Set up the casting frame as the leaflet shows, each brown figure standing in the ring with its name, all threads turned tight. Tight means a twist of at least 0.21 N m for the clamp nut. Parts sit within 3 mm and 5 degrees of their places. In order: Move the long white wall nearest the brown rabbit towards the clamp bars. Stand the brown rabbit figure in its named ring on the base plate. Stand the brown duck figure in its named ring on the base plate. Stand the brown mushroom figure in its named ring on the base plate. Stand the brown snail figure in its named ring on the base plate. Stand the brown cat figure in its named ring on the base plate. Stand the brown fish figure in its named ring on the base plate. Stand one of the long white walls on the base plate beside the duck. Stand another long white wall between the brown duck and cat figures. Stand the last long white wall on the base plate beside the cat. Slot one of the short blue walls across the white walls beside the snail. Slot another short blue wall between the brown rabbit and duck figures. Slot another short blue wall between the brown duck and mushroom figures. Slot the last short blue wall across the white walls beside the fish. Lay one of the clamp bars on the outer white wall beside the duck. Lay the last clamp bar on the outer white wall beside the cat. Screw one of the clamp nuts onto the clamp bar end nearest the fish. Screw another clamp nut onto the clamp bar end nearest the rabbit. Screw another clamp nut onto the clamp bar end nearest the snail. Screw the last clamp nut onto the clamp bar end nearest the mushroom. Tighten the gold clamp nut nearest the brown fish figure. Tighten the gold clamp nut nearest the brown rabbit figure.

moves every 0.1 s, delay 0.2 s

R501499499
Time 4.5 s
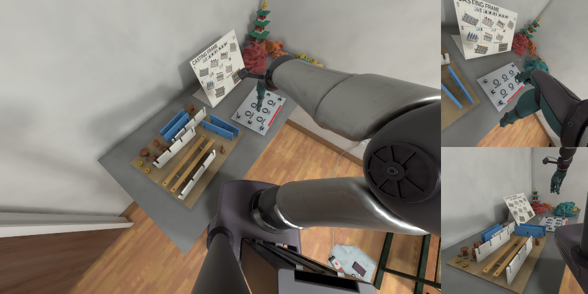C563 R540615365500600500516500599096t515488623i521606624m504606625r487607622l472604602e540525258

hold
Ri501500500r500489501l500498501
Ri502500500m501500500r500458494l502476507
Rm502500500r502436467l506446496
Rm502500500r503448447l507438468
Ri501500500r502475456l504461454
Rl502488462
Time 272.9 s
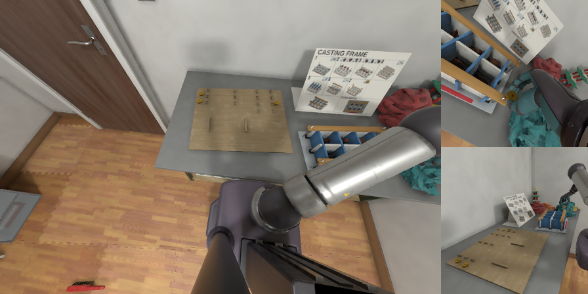C563 R686632301499600500504500600020t514529624i524564625m506564626r490543556l478542551e604561288

hold
hold
Rt502512497
R498499500
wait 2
R498499499
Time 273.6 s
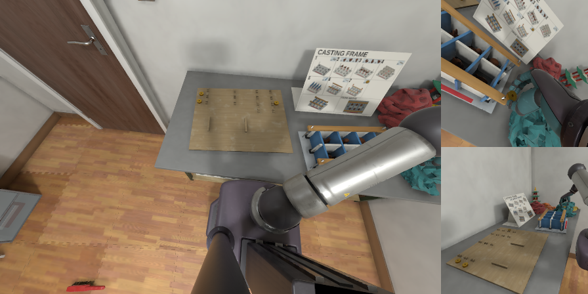C563 R686632301499600500505500600020t514529624i524564625m506564626r490543556l478542551e604561288

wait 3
R496501498501499499500e499500504
R493504497e497499504
R492506496
R493506496
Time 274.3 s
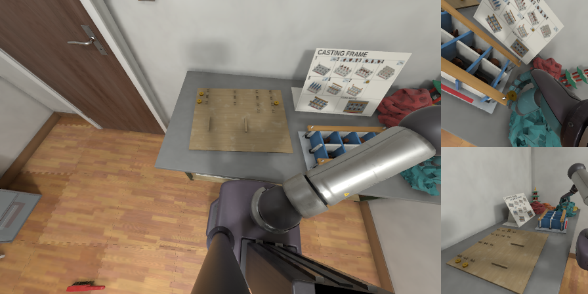C563 R685632301500600500504500600020t514529624i524564625m506564626r490543556l478542551e604561288

R496504496
hold
Rt503512497m500494497
hold
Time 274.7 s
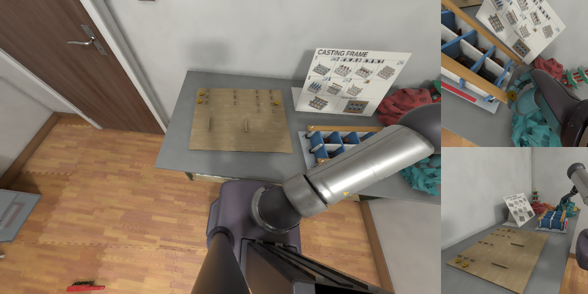C563 R683634300500600501504499600020t514529624i524564625m506564626r490543556l478542551e603561289

hold
R499500500
hold
R500501501t501513497m500496499
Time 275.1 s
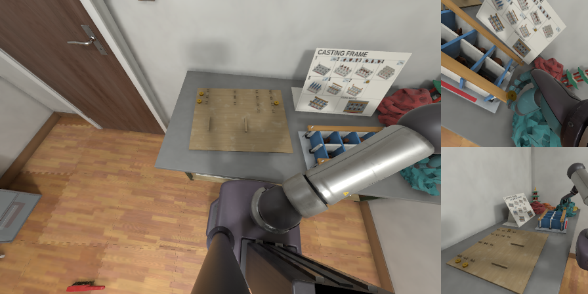C563 R683634300500600501504499600020t516529624i524564625m506563625r490543556l478542551e603561289

R500502501
R500503500
R499503499
R499504499
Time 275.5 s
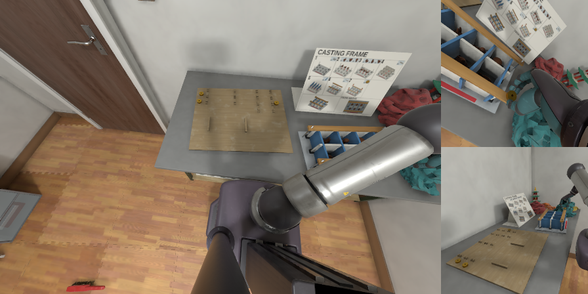C563 R684635300500600500504500600020t516529624i524564625m506563625r490543556l478542551e603561289

R499503499
R499503499
R499503499
hold
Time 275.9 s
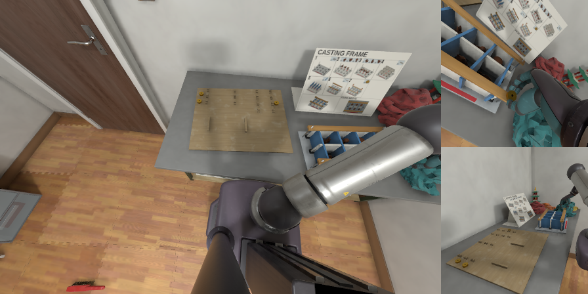C563 R684636300500600500504500600020t515529624i524564625m506563625r490543556l478542551e603561289

hold
hold
R498501499500523500500
R497501498499545500500t500512497m500495498e467476521
R497501498500564500500
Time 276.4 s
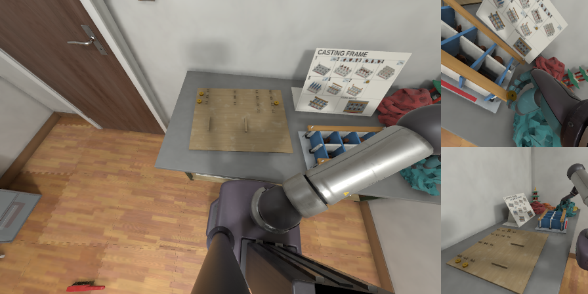C563 R684637300500600501504499600020t515529624i524564625m506563625r490543556l478542551e604562289

R497500498500572500500
R498500498500574500500e446485543
R499499499500573500500t504512497
R499499500500570499500e453517560
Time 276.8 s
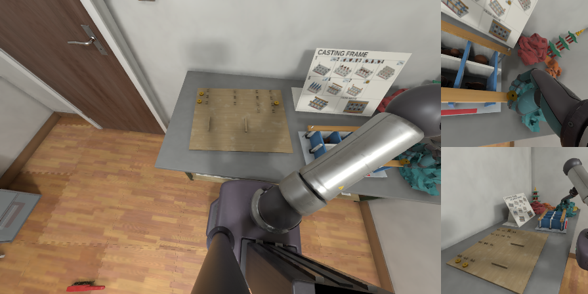C563 R684637300500600500556500583019t513529624i524564625m506564625r490543556l478542551e592554297

R499499500500566499500
R499499501499562498500e466554569
R499499501499560498500
R498499500499560498500
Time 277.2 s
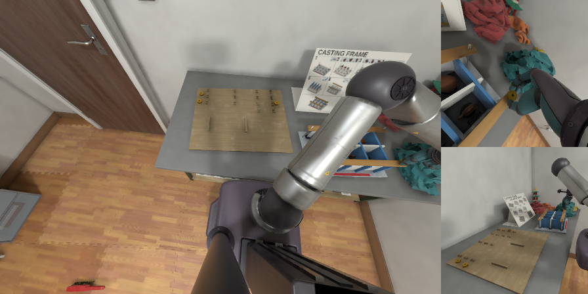C563 R684637300498600500598502521020t514529624i524564625m506564625r490543556l478542551e578556313

R498501500499562499500e496583544
R498501499499565499500
R498502498499570499500
R498501498499573500500e542554494
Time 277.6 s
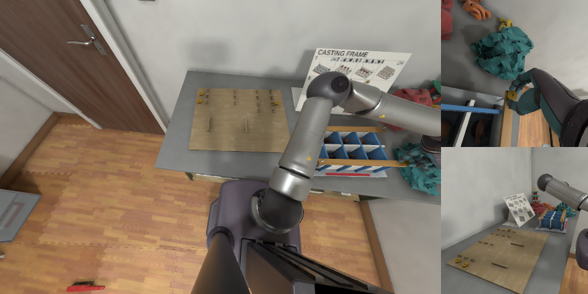C563 R684637300499600501591501458020t514529624i524564625m506564625r490543556l478542551e573577331

R498501498499576500500
R498501498498571500500t502508498i499495499m500496499
R499501499498554500500t500502500i500499500m500499500
R499500499499528500500t500498500i500502500m500502500
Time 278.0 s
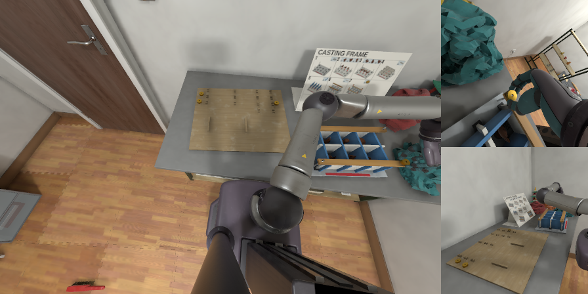C563 R684637300500600502537502407020t515529624i524564625m506564625r490543556l478542551e583596332

R498499499500489501500t500497500i500504500m500504500e491500507
R497498498500456501500t501494500i500507500m500507500r500499501l500500501
R497497498500434500500t501494500r500498504l500499504e442482533
R496497498499426499500t501496500i500503500l501497504
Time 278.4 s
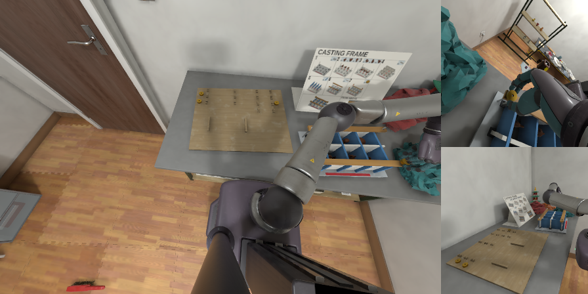C563 R684638300500600500499500400024t514527624i524566625m506566625r490543556l478542551e593598326

R497498497499427499500t500499500r500498506l500499504e451456512
R498499498498430498500r500500504
R499498499499434498500r500500504l500500502
R499497500499436498500r500500503e496419460
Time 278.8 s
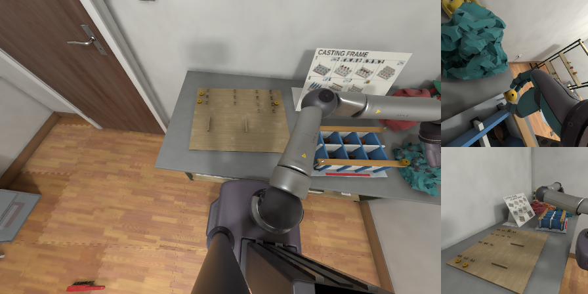C563 R683637300499600502566502425035t515522624i524571625m506571625r490541560l478539555e577590334

R500496500500437498500r500500502l501500502
R500496500500438498500r500500502e520429434
R501495500500438498500l500500502e529444431
R501495499501434498500r500499501e537463433
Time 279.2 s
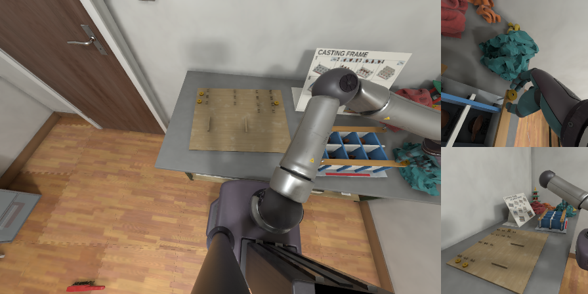C563 R683638300498600500599502486034t515522624i524571625m506571625r490541564l478540557e574567324

R501496498501429498500e545481438
R500497498502424498500e552499445
R499497497502421498500l501500501
R499497497503419499500
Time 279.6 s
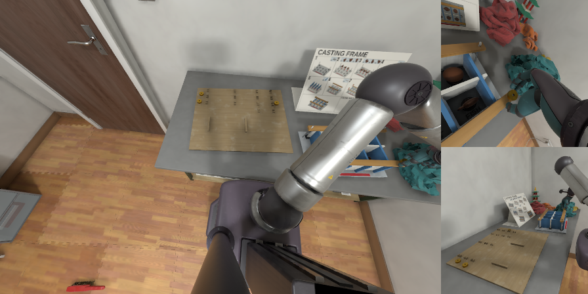C563 R683637300498600498585503553034t515522624i524571625m506571625r490540566l478540559e584552304

R498498495502419500500t500505500i500495500m500495500e559541462
R499500496502420501500e558554468
R499502498501424501500t500505500i500495500m500495500e553562474
R499502499501443502500t500505500i500495500m500495500
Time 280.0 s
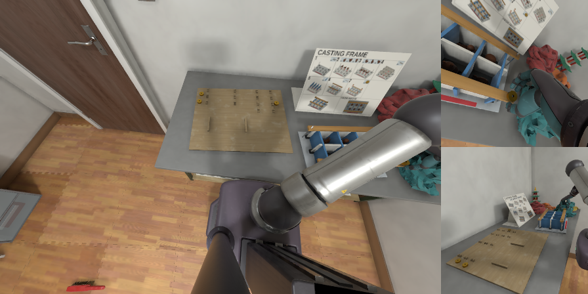C563 R684637300501600498515502599033t515523624i524570625m506571625r490540566l479540560e601559290

Rt500504500m500496500
R498499498501485501500t500503499i499499499m500498499
Rt500508498i499497499m500497498r500501498l500500498
Rt501513496i499496498m500495497r500500497
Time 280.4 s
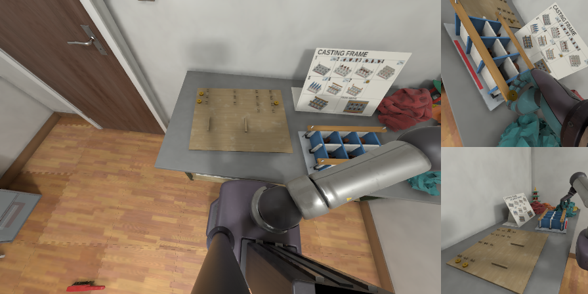C563 R683638300501600499450501586022t515528625i524564626m506565626r490540566l479540560e613574284

Rt501512497l501500497
R499499500500503500500t500512497i499494499m500493498r500500497
R498499499500521500500r500500497l501500498
R498498499500543500500r500500497l500500498
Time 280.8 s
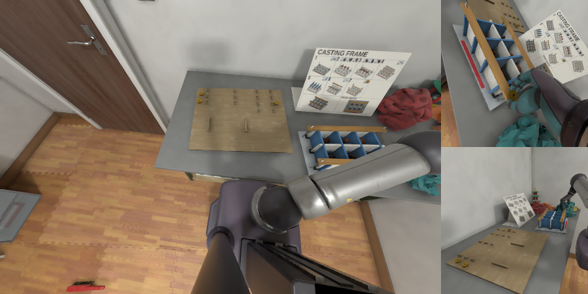C563 R683638300500600500446500584020t516529624i524564625m506565625r490540564l479540557e615575283

R498498498500562500500i499495499r500500497l500500498e460449520
R498499498500573500500
R498499498500577500500r500501497l500501498
R498498497500579499500e442460534
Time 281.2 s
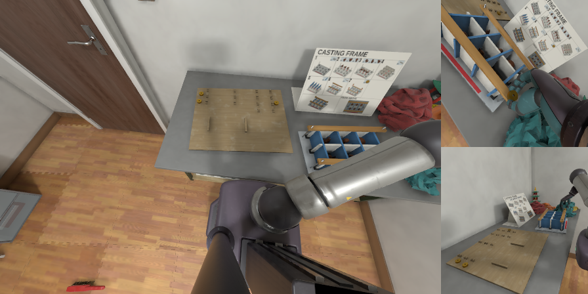C563 R683638300500600500478500598020t515529624i524563625m507565625r490540560l479540555e608566286

R499498498500579499500
R499497498500579499500m499493497r499501498l500501498e442485548
R500496499500574499500
R500496499499568499500e454523564
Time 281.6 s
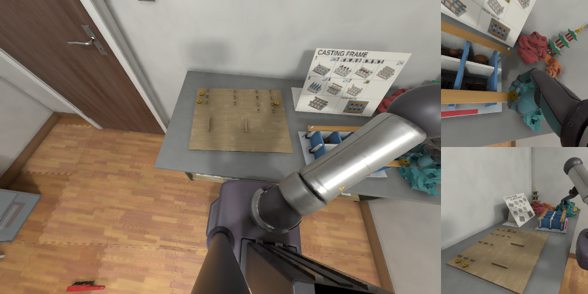C563 R683638300499600500558501581020t514529624i524563625m507565625r490541558l479541553e592553296

R500496500499563499500t502511497r500502499e461544571
R499496500499561498500e468563573
R499496500499561498500e476575566
R498498500499562498500e487582554
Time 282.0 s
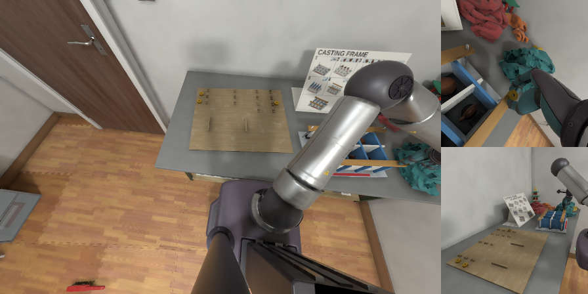C563 R683638300498600501598502517020t515530624i524564626m506565625r490542556l478542551e578557314

R498499499499564499500
R498500498499569499500e516577522
R498500497499574499500
R498499497499578500500t499511497i499494498
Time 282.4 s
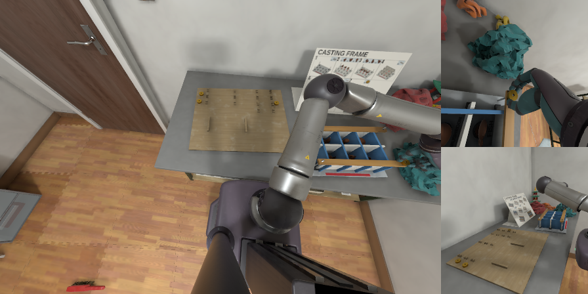C563 R683638300499600501588501453020t516530624i524564626m506565625r490543556l478542551e573580332

R498499497499578500500t499509497i499495498m500494498e563530469
R498499498499564500500t500504499i500498499m500497499
R498498499499543500500t501500500i500501500m500501500
R497497499500505500500t501498500i500504501m500504500
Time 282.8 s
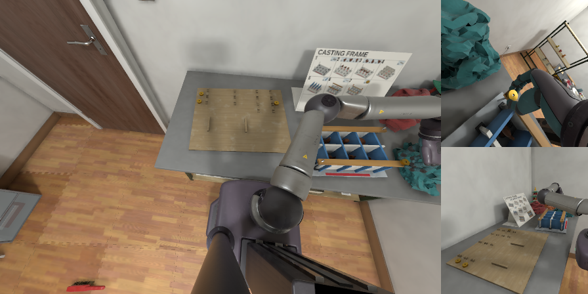C563 R684638300500600501527501404020t516529624i524564625m506565625r490543556l478542551e585597331

R497497499501468501500t501496500i500506501m500506500e469495520
R497497499501440501500t500495500i500508500m500506500r500499504l500499501
R497498498500426500500t499495500i500505500l501498505e440472529
R497498498499425499500t499498500r500498507l500499504
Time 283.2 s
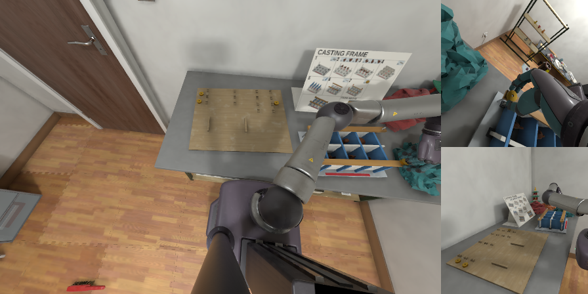C563 R683638300500600500505500400026t516526624i524567626m506568625r490543556l478542551e591599327

R498499498499428498500l500499503e460445502
R498499499499432498500r500500503l500500502
R499498500499435498500r500500502
R499497500499437498500r500500502l500500502e504418450
